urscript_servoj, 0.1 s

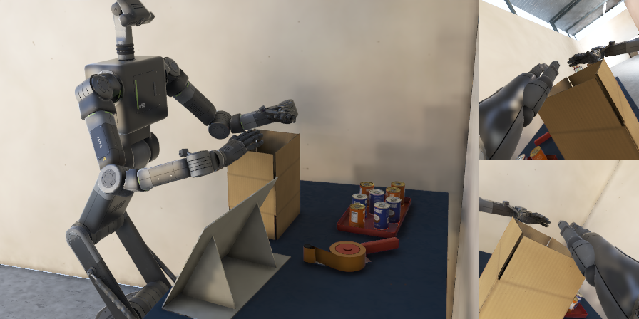R joints 30 25 -9 82 105 -74 -61, 506 -129 1038, 11 73 -67, 27 63 73, 31, tips 56 104 75, 27 145 95, 4 153 102, -18 145 97, -39 121 88. L joints 31 26 0 76 106 -84 -64, 506 198 1037, 11 -73 -68, -27 63 -73, 30, tips 55 -104 74, 27 -143 97, 5 -153 102, -18 -145 98, -39 -119 90. Torso joints 379. Base. Camera 1248 -1708 1592, -41 86 -30, 91 42 -4
servoj([0.5245, 0.4290, -0.1533, 1.4293, 1.8367, -1.2848, -1.0648]) # right
rq_move(173) # right
set_thumb([0.056, 0.104, 0.075]) # right
set_index([0.027, 0.145, 0.095]) # right
set_middle([0.004, 0.153, 0.102]) # right
set_ring([-0.018, 0.145, 0.097]) # right
set_little([-0.039, 0.121, 0.088]) # right
servoj([0.5378, 0.4599, -0.0031, 1.3217, 1.8419, -1.4654, -1.1203]) # left
rq_move(176) # left
set_thumb([0.055, -0.104, 0.074]) # left
set_index([0.027, -0.143, 0.097]) # left
set_middle([0.005, -0.153, 0.102]) # left
set_ring([-0.018, -0.145, 0.098]) # left
set_little([-0.039, -0.119, 0.090]) # left
set_torso([0.379])
set_base([0.000, 0.000, 0.0000])

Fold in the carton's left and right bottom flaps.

servoj([0.5223, 0.4238, -0.1484, 1.4246, 1.8374, -1.2888, -1.1095]) # right
rq_move(174) # right
set_thumb([0.056, 0.103, 0.074]) # right
set_index([0.027, 0.146, 0.094]) # right
set_ring([-0.018, 0.145, 0.098]) # right
set_little([-0.040, 0.123, 0.085]) # right
servoj([0.5333, 0.4561, 0.0002, 1.3209, 1.8407, -1.4671, -1.1568]) # left
set_index([0.027, -0.144, 0.097]) # left
set_middle([0.005, -0.152, 0.103]) # left
set_little([-0.040, -0.123, 0.085]) # left
set_base([0.000, 0.000, -0.0001])
